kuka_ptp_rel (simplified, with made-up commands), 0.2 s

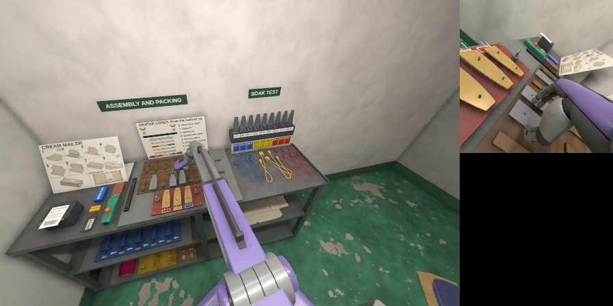R joints 20 84 239 39 -82 -89, 763 -129 859, 2 3 -100, 44 90 4, 45, tips 15 17 122, 24 77 123, 6 78 123, -9 31 78, -18 32 70. Torso joints 626. Base. Camera 21 113 1618, 59 -52 -62, -66 -75 0

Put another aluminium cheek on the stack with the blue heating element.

PTP_REL {A1 0.01, A2 -0.38, A3 0.8, A4 0.04, A5 0.29, A6 -0.26}
GRIP(45.6)
